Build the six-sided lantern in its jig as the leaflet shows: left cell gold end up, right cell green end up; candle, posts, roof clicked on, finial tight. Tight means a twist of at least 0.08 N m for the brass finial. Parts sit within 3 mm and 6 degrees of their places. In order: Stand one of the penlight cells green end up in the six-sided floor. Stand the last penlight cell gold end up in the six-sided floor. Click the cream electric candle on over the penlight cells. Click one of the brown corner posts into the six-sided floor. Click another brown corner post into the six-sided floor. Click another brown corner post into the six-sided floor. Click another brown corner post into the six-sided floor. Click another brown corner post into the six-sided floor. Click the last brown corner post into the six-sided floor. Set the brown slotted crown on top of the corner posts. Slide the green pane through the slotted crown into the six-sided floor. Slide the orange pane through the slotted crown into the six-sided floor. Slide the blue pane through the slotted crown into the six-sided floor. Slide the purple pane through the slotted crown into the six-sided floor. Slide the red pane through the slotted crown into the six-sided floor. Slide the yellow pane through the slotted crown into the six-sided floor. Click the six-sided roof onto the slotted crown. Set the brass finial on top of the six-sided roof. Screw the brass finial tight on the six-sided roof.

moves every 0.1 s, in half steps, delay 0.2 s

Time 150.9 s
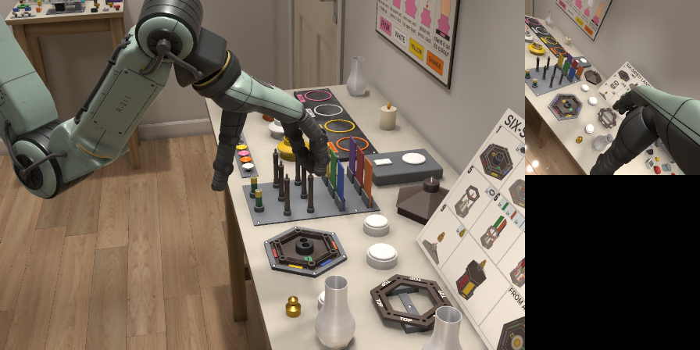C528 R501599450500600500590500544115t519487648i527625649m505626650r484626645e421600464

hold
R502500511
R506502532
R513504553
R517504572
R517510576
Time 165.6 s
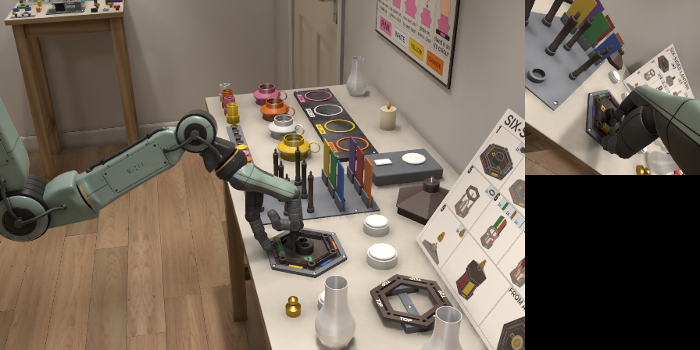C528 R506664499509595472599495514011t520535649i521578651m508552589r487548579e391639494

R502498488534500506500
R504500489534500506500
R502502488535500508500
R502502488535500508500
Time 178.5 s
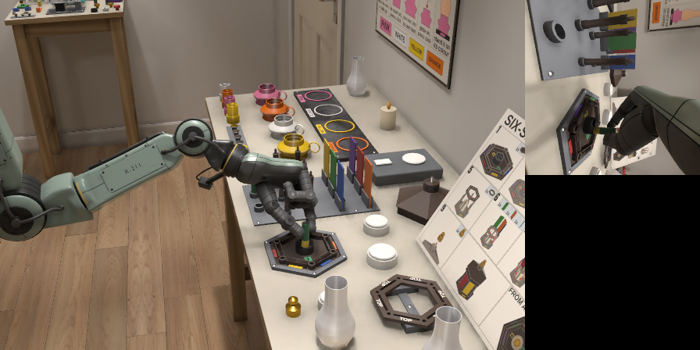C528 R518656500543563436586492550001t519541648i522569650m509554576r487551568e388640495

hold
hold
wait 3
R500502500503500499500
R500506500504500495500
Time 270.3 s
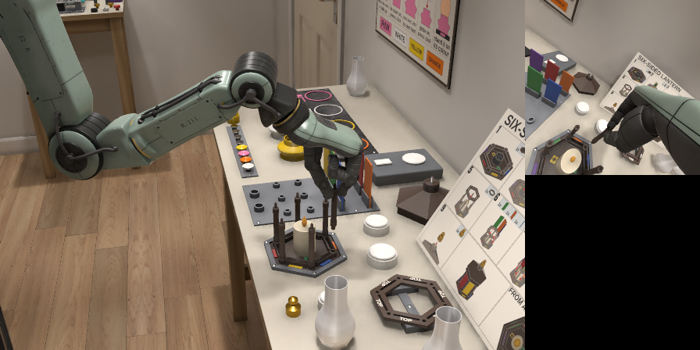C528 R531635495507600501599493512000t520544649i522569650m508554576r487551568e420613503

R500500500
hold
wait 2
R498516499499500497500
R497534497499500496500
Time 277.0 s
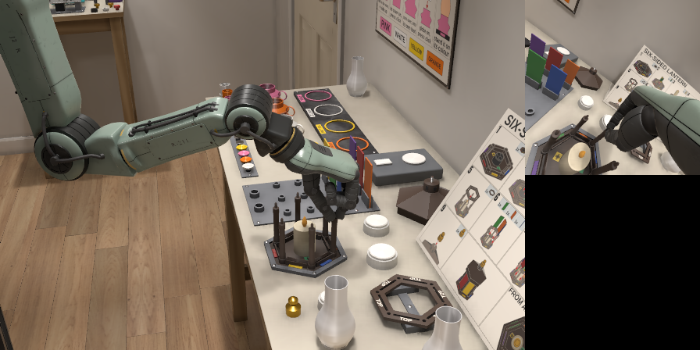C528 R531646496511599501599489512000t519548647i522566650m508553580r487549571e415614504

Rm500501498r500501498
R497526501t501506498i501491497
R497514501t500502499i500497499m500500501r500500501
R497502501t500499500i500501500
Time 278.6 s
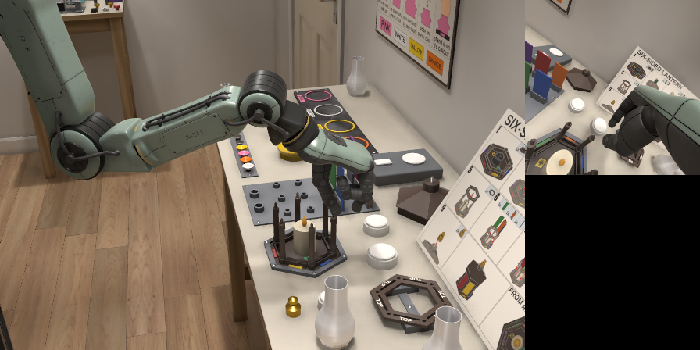C528 R537640490509600501599491512006t519538649i521575650m508551585r487548578e422613502

R574522437499500502500t500496500i499503500m500501502
R572522437497500501500t500499500i500501500m500501502
R572522437497500501500t500496500i500503500
R570522440t500499500i500501500m499501502
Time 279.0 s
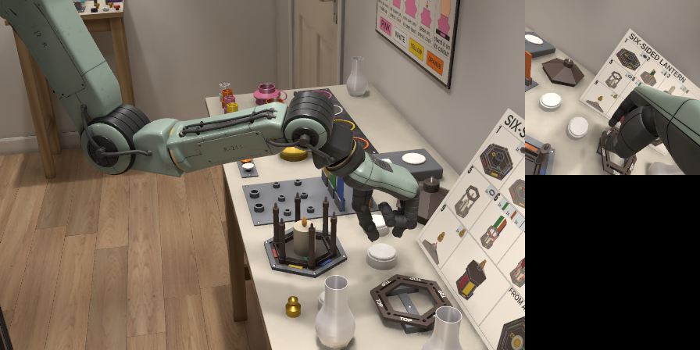C528 R553646476506600501599494512011t520535649i521578650m508551588r487548579e438607495

R566520447500502500500t500496500i499503500
R556520452499502502500t500499500i499501500
R537526469t500497500i499503500
R517532487
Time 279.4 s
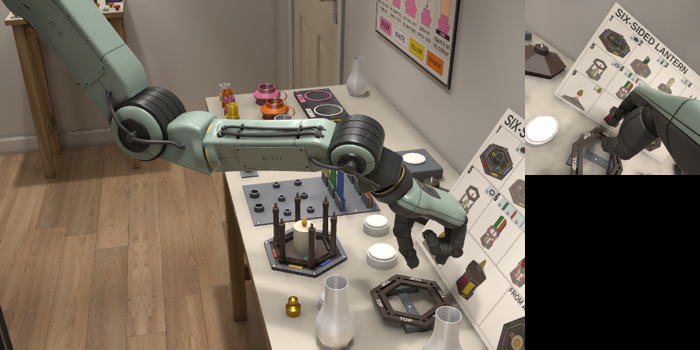C528 R568650464504600501599496512015t519532649i520580650m508552590r487548579e454596486

R503524497
hold
hold
hold
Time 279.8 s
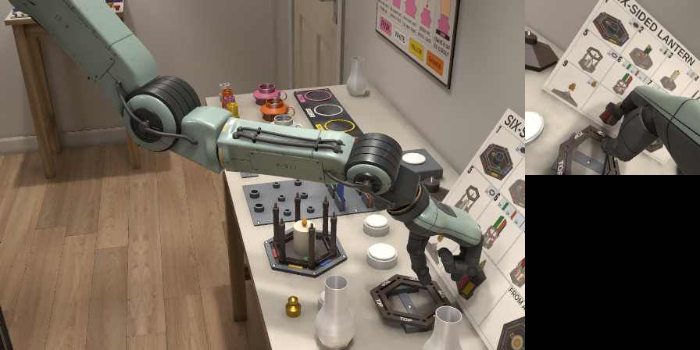C528 R572655461503600501599497512018t519530649i520582650m508552590r487548579e461591483

hold
R501522503
R501542503
R499546502
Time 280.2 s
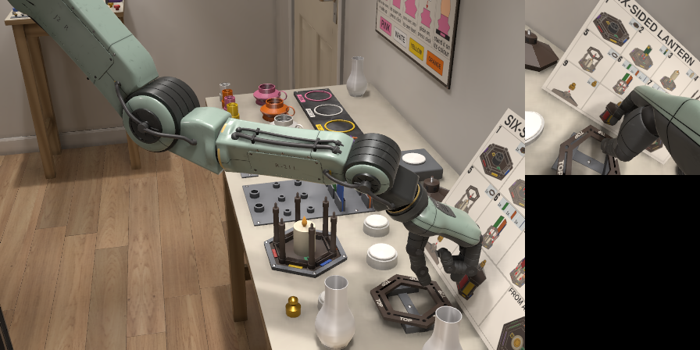C528 R572656461504600501599496512018t519530649i520582650m508552590r487548579e460591483

R500538500
R500524500
hold
hold
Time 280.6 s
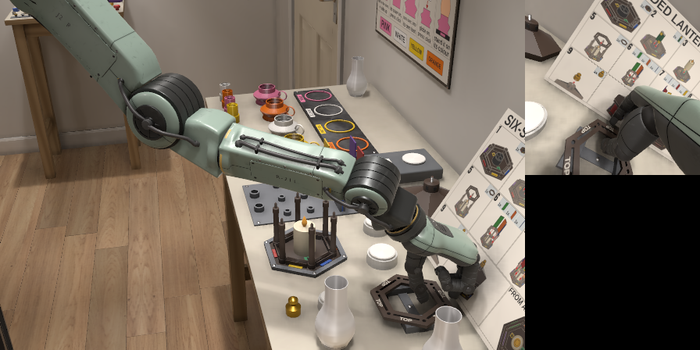C528 R572665461503600501599497512018t519530649i520582650m508552590r487548579e462590483

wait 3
Rt500502500i500497500
Rt500506500i501494500
Rt500509500i501491500
Rt500511500i501489500
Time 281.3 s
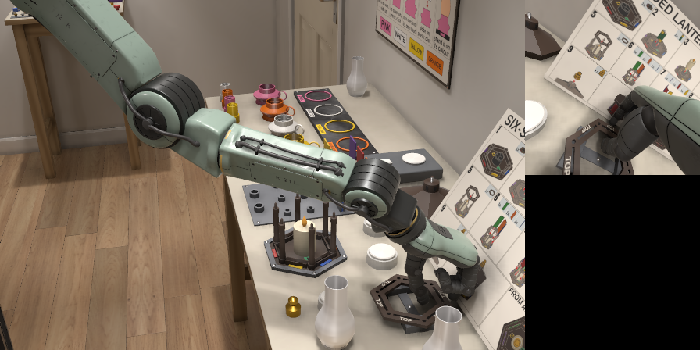C528 R572665461504600501599496512017t519531649i520581650m508552590r487548579e462589483

Rt500509500i500494500
Rt500500499i500497499m500500499
Rt501505498i502492497m500500497r500500498
Rt501509496i502487495m501499496r500500496
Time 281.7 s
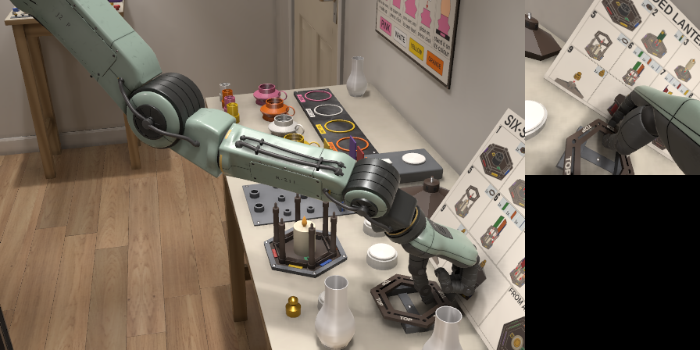C528 R572665461504600501599496512006t519538649i521574651m507552590r487548579e462589483

R502496501t502513496i502488496m501500496
R500482500t501514496i501488496m500500496r500500496
R500464500m500500496r500500497
R500440500m500500496r500500497
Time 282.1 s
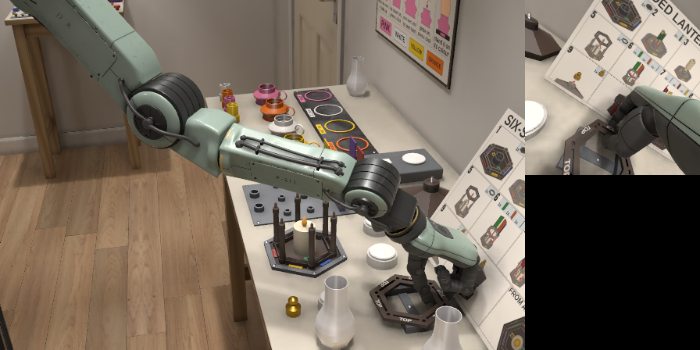C528 R572665461504600501599496512006t519537648i521572650m508552586r487548576e462589483

R497422503m500500496r500501497
R486418516
R472428530t502513497m500500496r500501497
R453450547
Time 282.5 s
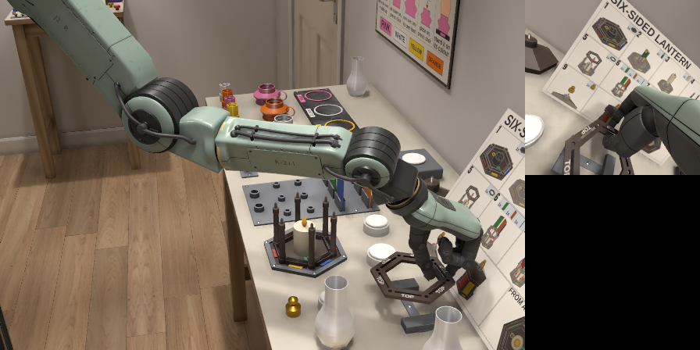C528 R571651461504600500599496512006t519537648i521572650m508552581r487549572e460592484

R440470559m500501497r500501497
R431480568
R427482573
R424482575t502514496m500501499r500501499
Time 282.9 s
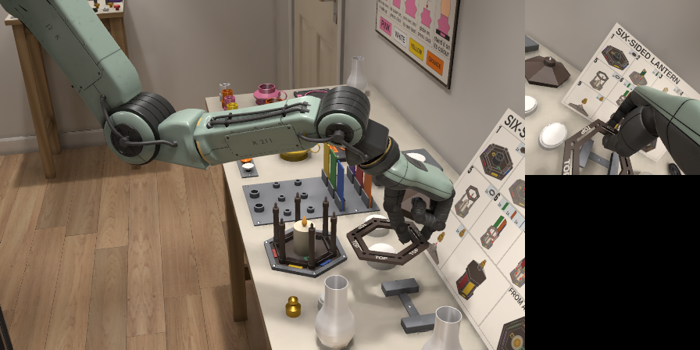C528 R561641472505600500599495512006t519537649i521572650m508553577r487550568e450600490

R423482576
R424482575
R427482573
R436494566
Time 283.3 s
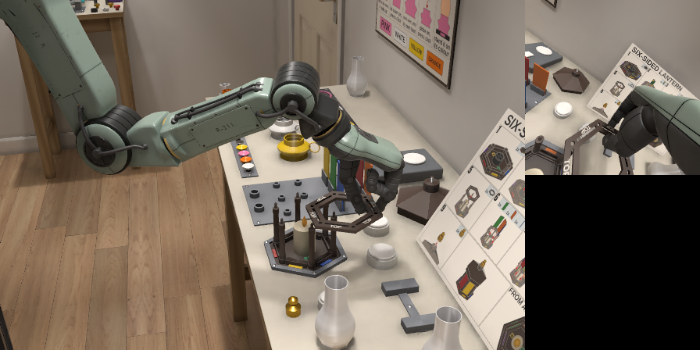C528 R544636489505600500599495512007t519537649i521572650m508554576r487551567e435609498

R447512553
R466530535
R486542516
R496532505
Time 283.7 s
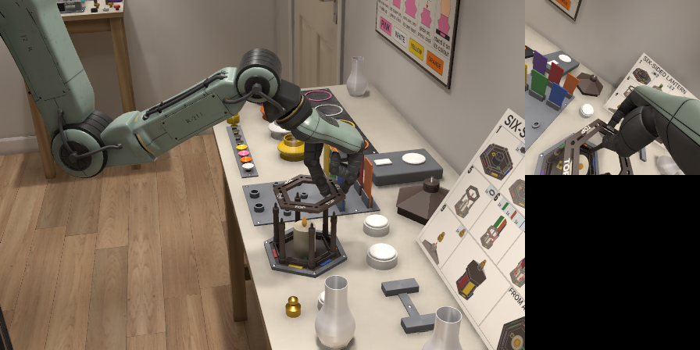C528 R531636502504600500599496512007t520537649i521572650m508554576r487551567e422613504

hold
hold
R498500499
hold
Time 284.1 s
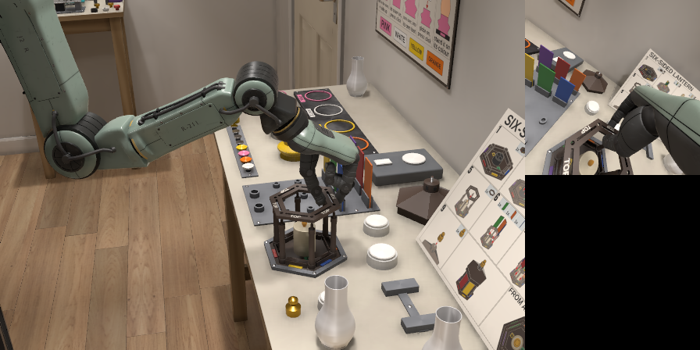C528 R530642503504600501599496512007t520537649i521572650m508554576r487551567e418614505

R500500500
hold
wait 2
R502502501499500504500
R504504499497500508500
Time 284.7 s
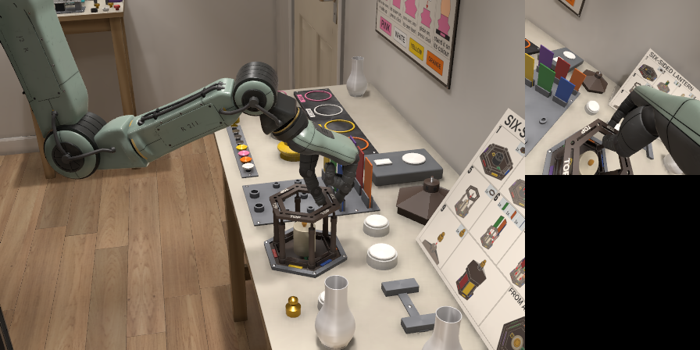C528 R530642503504600501599496512007t520537649i521572650m508554576r487551567e418614505

R504506499
R502510501
R498510499
R498508499
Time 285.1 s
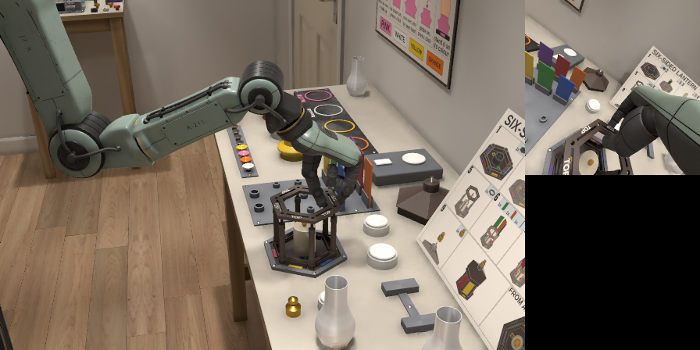C528 R531643503500600500599500512007t520537649i521572650m508554576r487551567e420613505

R500508500
R500508500
R500506500
hold
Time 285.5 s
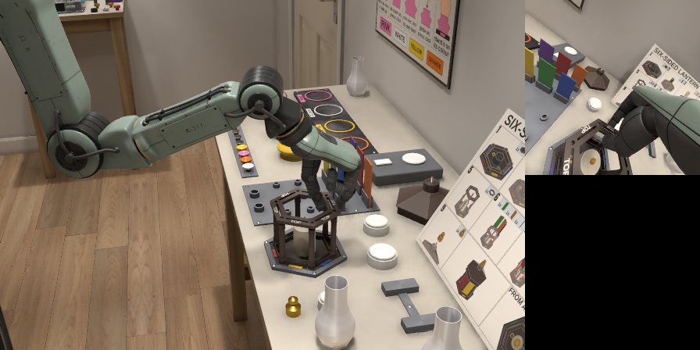C528 R530645503500600500599500512007t520537649i521572650m508554576r487551567e419614505

hold
hold
R500504500
R500508500t501510497i501492498
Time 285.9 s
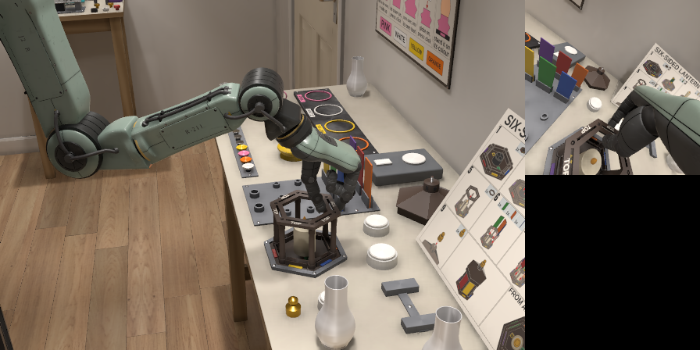C528 R530645503501600500599499512007t520537649i521572650m508554576r487551567e419614505

R500508500t500503499i500497499
R500504500t500499500i500500499
R500502500i500501500
Rt500499500
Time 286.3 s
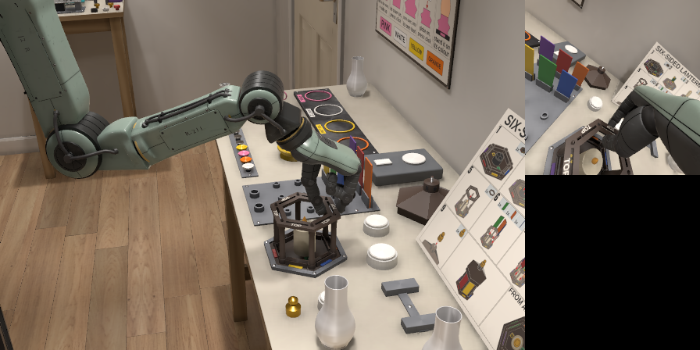C528 R530647503501600500599500512007t520537648i521572650m508554576r487551567e419614505

Rt500499500i500501500
Rt500497500i499503500
Rt500494500i499507500m500499503r500499504
Rt500496500m500499504r500497507
Rt500498500m500499509r500497508
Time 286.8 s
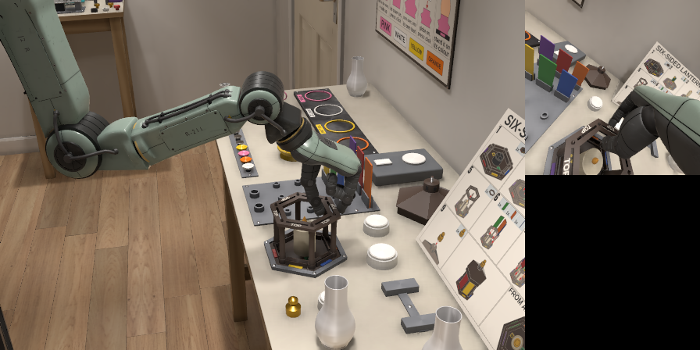C528 R530647503500600499599500512012t519534649i521576650m508554576r487551567e419614505

R500496500m500499505r500499507
R500480500m500500503r500500505
R501464504t500501500m499500506r500500504
R501464520500502500500t500502500i500499500m500500503
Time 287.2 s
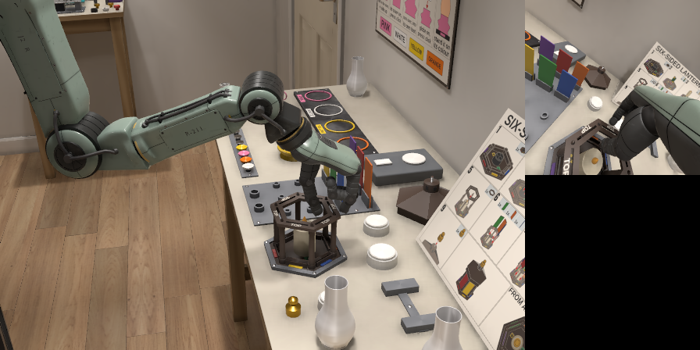C528 R530646503500600499599500512017t519531649i520581650m508552584r487548577e419614505

R503472537501504498500i500498500m500500505
R508482567501504498500t500502500
R509490588501504498500t501506499i501494499m499500500r500500498
R511494600501506496500t500502500i500497500m500500501r499500500
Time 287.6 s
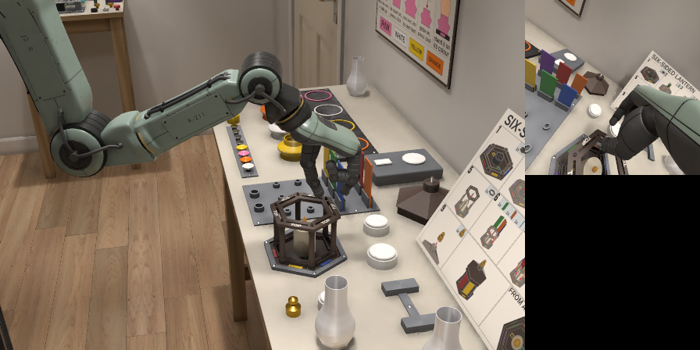C528 R531639508502600500600498510015t519532649i520580650m508552588r487548580e420613506

R510496601499506496500t500502500i500497500m499500500r500501500
R510494601501504496500t500505499i500495499m500500498r500500499
R511494600501504496500t500501500i500498500m500500501r500500501
R512494596501506496500t500499500m500500501
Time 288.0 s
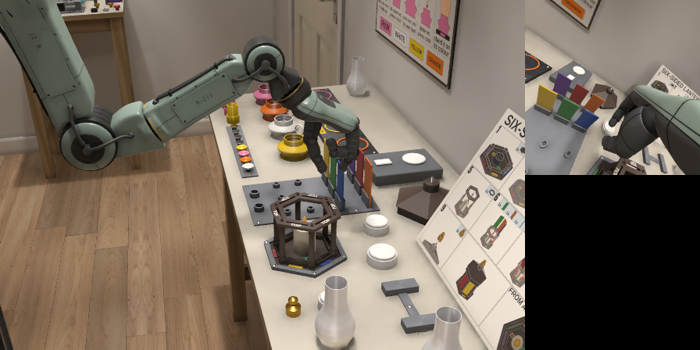C528 R533638530504600499600496506010t520535648i521576650m508552589r486549579e422613511

R509498586t500502500i500497500m500501500r500500499
R507508562501504498500t500499500i500499500m500500501r501500500
R503522537t500503500i500499500m500500501
R500534517t500503499i500497499m500500501
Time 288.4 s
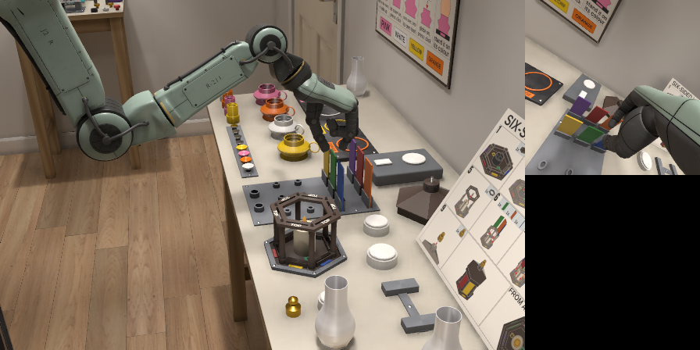C528 R536637550506600500600494502006t520538648i521573650m508553588r486548579e426612517

R499536502503500499500t500499500i500500501r499500501
R500522500t500498500i500501500
R500508500t500503500i500497499m500500499r500500499
Rt500499501i500501500m500500501r501500500
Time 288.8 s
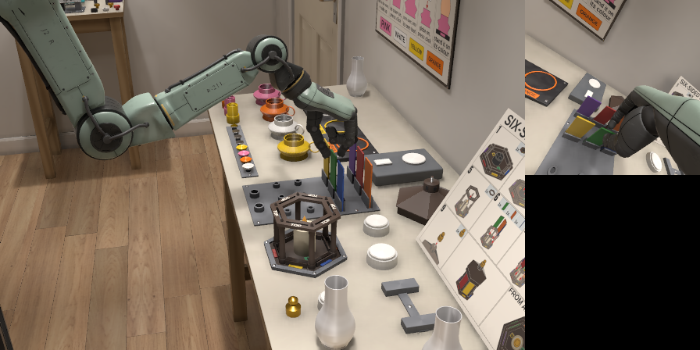C528 R536644554506600500600494501004t520539648i521572650m508552590r487548580e425612518

Ri500501500m500500501r501500500
Rt500503499i500497499m500500499r500500499
Rt501509497i502490497m500499496r499500496
Rt501512497i502489497
Rm500500496r500500496
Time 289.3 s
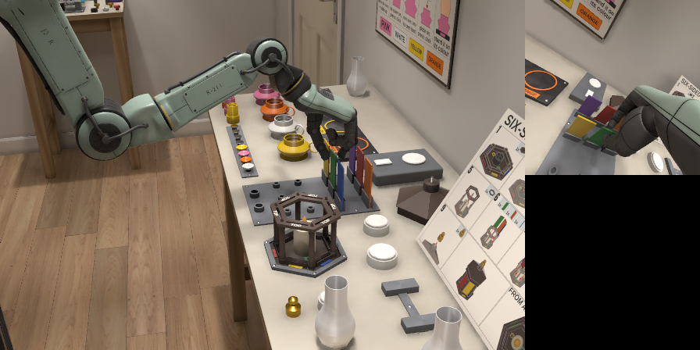C528 R536645554507600500600493501004t520539648i521571649m508553590r487548579e425612518

Rt500504499m500500496r500500497
Rt500503499i500497499m500500496r500500497
R499500497t500501500i500498500m500500496r500501497
Rm500500496r500501497
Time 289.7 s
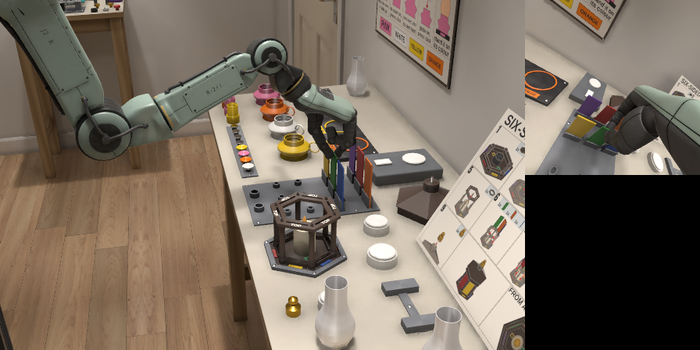C528 R536644554507600500600493501000t520546647i523564648m508552584r487548574e425612518

R501496498t500502500i500497500m500500496r500501497
R500480500t500504499m500500496r500501497
R500458500i500496499m500501497
R500440500500494500500t501505499i501496499r500501498
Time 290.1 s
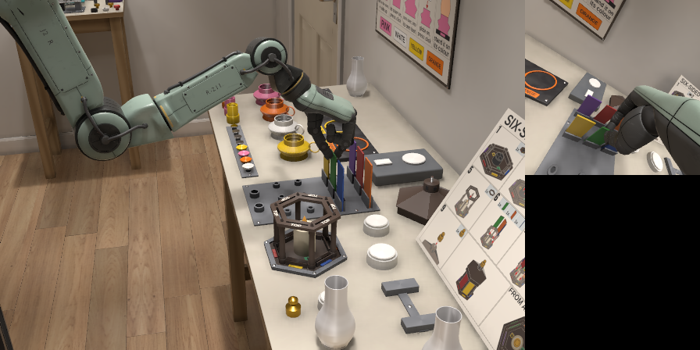C528 R536644553507600500600493501000t520545647i522564648m508552579r486549571e425612518

R500428500500486500500m500502498r500502498
R501416498501476498500m500501499
R501408496501468498500t500505498i500495498
R498412489500464500500
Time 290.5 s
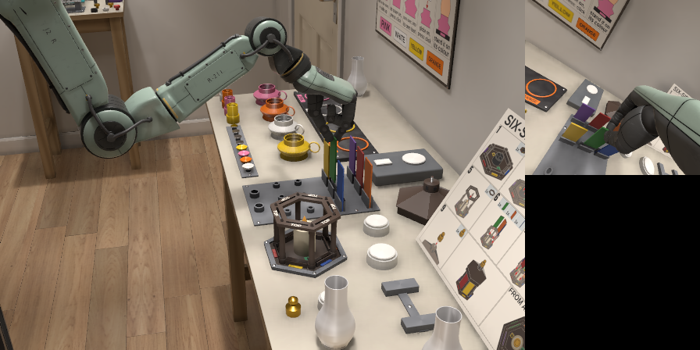C528 R536632553507600501600493506000t520546647i523564649m508553576r486551568e428611519

R494424476500464500500
R488440462500466500500
R482454449502466501500t501506499
R478470432502466501500
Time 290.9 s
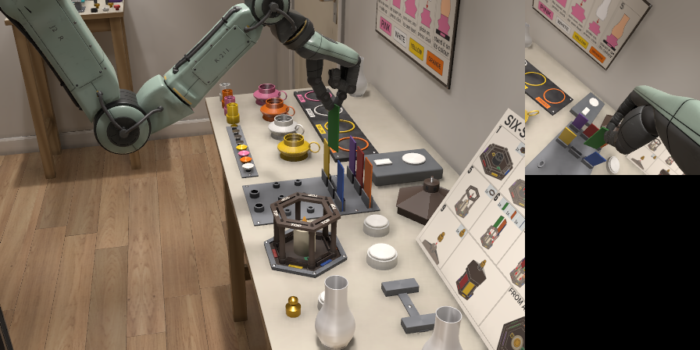C528 R535613551508600503595491531000t520546647i522563649m508554576r486552567e435608517

R474484418500464500500
R471494411502464501500
R469500408502466501500
R471510411499466502500
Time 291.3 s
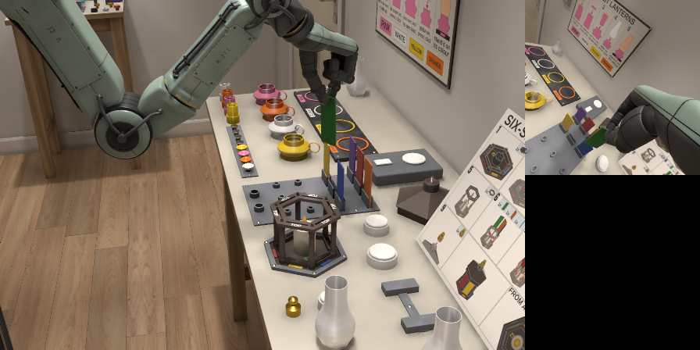C528 R530606537508600505583490555000t520546648i522564649m508554576r486552567e438608510

R474520420499466502500
R479538439502464501500
R488556457502466501500
R494558476499476502500
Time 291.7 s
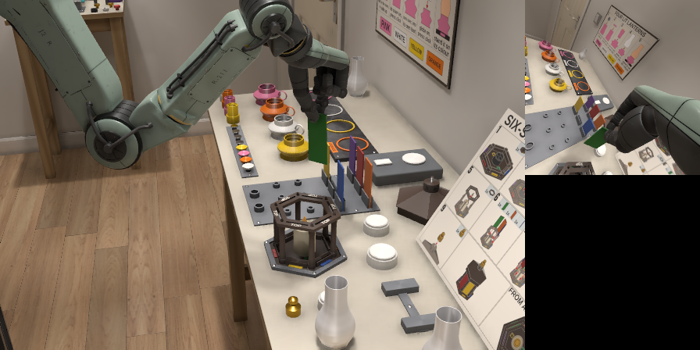C528 R524607518507599507566490575000t520546648i522564649m508554576r486552567e438608500

R496548492499484502500
R498526499
R500508500
hold
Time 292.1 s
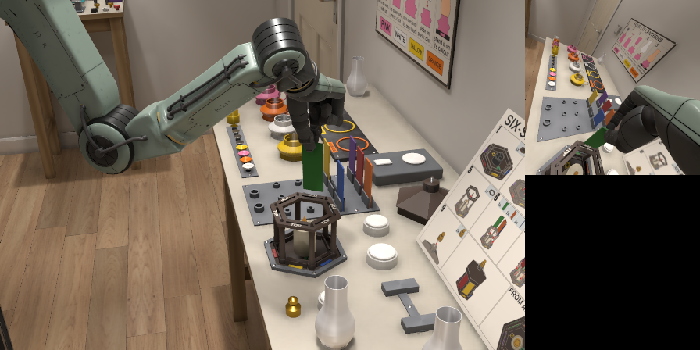C528 R522619512505599510550489586000t520546648i522564649m508554576r486552567e436608497

hold
hold
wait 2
R500502500497498501500
R500504500497498503500
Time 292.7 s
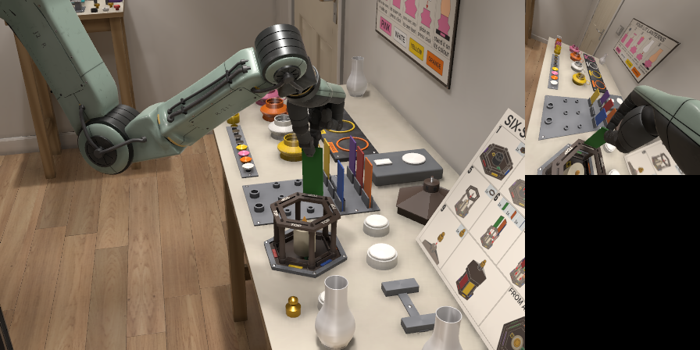C528 R522620512505599510549489586000t520546648i522564649m508554576r486552567e436608497

R502508501
R502510501
R500510500
R498508499
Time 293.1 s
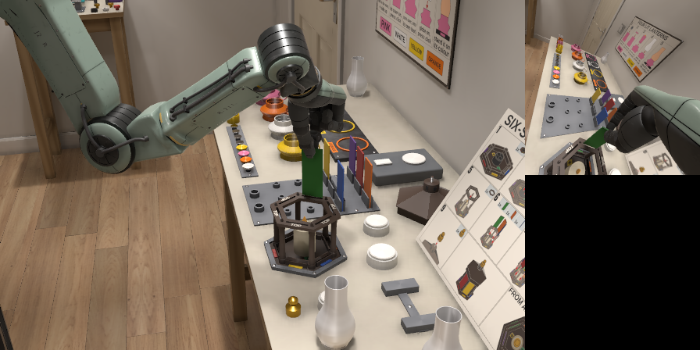C528 R522621512504600508549491587000t520546648i522564649m508554576r486552567e437608497

hold
hold
hold
R500522500
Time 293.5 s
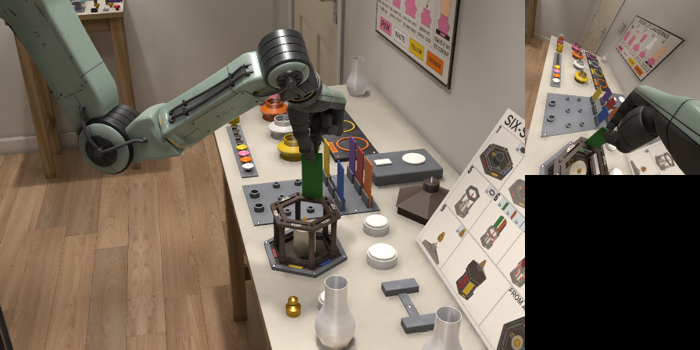C528 R522623512504600508549491587000t520546648i522564649m508554576r486552567e436608498

R500546500
R500562500
R500568500
R500558500
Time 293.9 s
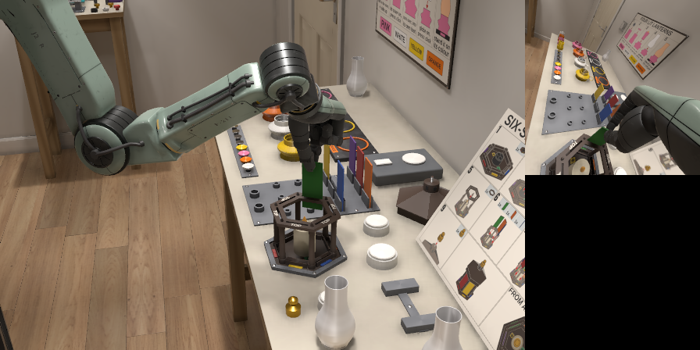C528 R522629512503600508549491587000t520546648i522564649m508554576r486552567e434609498

R497542501
R500530500
R500522500
R500512500
